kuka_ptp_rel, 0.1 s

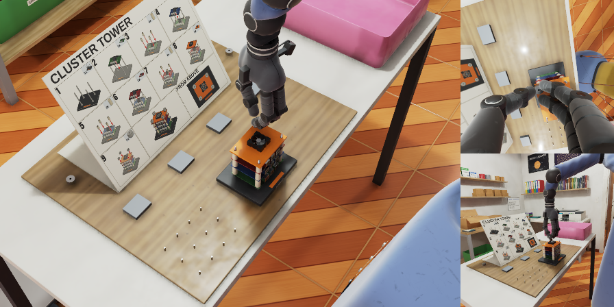R joints 127 28 -116 127 -65 21 4, 593 -75 147, 1 0 -100, -100 -3 -1, 4, tips 0 -14 177, 15 13 178, -15 13 178. Torso joints 554. Camera -79 463 1088, 51 -35 -78, -57 -82 0

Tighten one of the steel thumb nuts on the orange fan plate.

PTP_REL {A1 0.45, A2 -0.26, A3 -0.72, A4 -0.27, A5 0.72, A6 0.65, A7 -10.61}
GRIP(4.3)
